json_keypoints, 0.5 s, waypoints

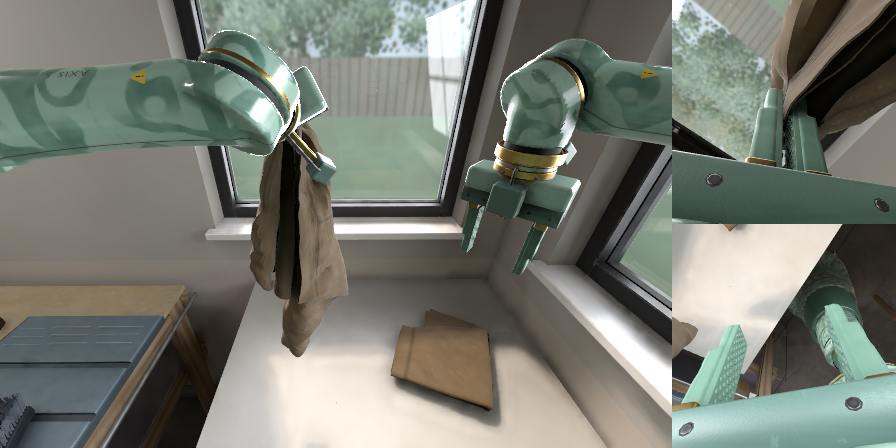R 422 -226 560, 1 0 -100, -72 -70 -1, 61. L 549 62 721, 97 -6 -23, -5 88 -47, 4. Base. Head 0 30. Camera 104 -1 793, 86 0 -50, 0 -100 0
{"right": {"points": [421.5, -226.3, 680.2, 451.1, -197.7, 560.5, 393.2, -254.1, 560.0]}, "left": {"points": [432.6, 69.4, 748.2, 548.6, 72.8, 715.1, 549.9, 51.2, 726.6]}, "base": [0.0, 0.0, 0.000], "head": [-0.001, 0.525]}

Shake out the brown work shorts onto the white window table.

{"right": {"points": [421.0, -225.4, 680.6, 450.6, -196.9, 560.8, 392.8, -253.2, 560.3]}, "left": {"points": [449.1, 11.2, 749.7, 558.9, 49.8, 718.9, 565.5, 33.5, 728.4]}, "base": [-0.1, -0.1, 0.000]}
